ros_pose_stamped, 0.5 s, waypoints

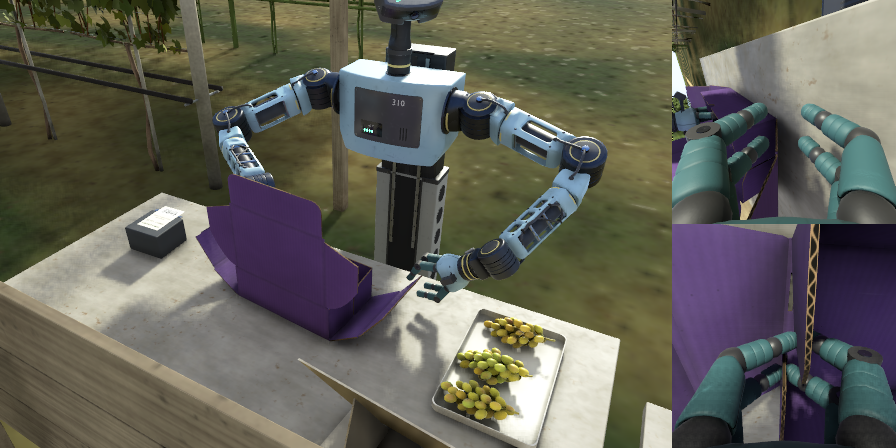R 487 -175 41, 9 0 -100, 3 100 0, 0, tips 18 6 123, 19 19 129, -19 6 125, -19 -7 124. L 382 225 65, -8 -78 -62, 5 62 -79, 30, tips 18 23 131, 19 -23 131, -19 -23 131, -19 23 132. Base. Camera 1341 543 856, -73 -42 -53, -49 87 -1
right_pose: {position: {x: 0.4868, y: -0.1752, z: 0.0405}, orientation: {x: 0.013, y: 0.999, z: 0.001, w: 0.047}}
right_gripper: {position: 0.0000}
right_thumb: {thumb_x: 0.0175, thumb_y: 0.0061, thumb_z: 0.1233}
right_index: {index_x: 0.0186, index_y: 0.0189, index_z: 0.1286}
right_middle: {middle_x: -0.0186, middle_y: 0.0060, middle_z: 0.1247}
right_ring: {ring_x: -0.0186, ring_y: -0.0074, ring_z: 0.1244}
left_pose: {position: {x: 0.3820, y: 0.2251, z: 0.0653}, orientation: {x: -0.042, y: -0.898, z: 0.437, w: 0.024}}
left_gripper: {position: 0.0300}
left_thumb: {thumb_x: 0.0183, thumb_y: 0.0232, thumb_z: 0.1312}
left_index: {index_x: 0.0186, index_y: -0.0229, index_z: 0.1313}
left_middle: {middle_x: -0.0186, middle_y: -0.0230, middle_z: 0.1310}
left_ring: {ring_x: -0.0186, ring_y: 0.0226, ring_z: 0.1316}
base: {forward: 0.0000, left: 0.0000, turn_left: 0.000}

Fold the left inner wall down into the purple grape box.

right_pose: {position: {x: 0.4861, y: -0.1754, z: 0.0344}, orientation: {x: 0.012, y: 0.999, z: -0.001, w: 0.044}}
right_thumb: {thumb_x: 0.0178, thumb_y: 0.0221, thumb_z: 0.1099}
right_index: {index_x: 0.0186, index_y: -0.0023, index_z: 0.1204}
right_middle: {middle_x: -0.0186, middle_y: -0.0067, middle_z: 0.1176}
right_ring: {ring_x: -0.0186, ring_y: 0.0063, ring_z: 0.1172}
left_pose: {position: {x: 0.4761, y: 0.2460, z: 0.0600}, orientation: {x: -0.043, y: -0.891, z: 0.451, w: 0.024}}
left_gripper: {position: 0.0303}
left_index: {index_x: 0.0186, index_y: -0.0232, index_z: 0.1313}
left_middle: {middle_x: -0.0186, middle_y: -0.0227, middle_z: 0.1311}
base: {forward: 0.0001, left: 0.0006, turn_left: 0.000}
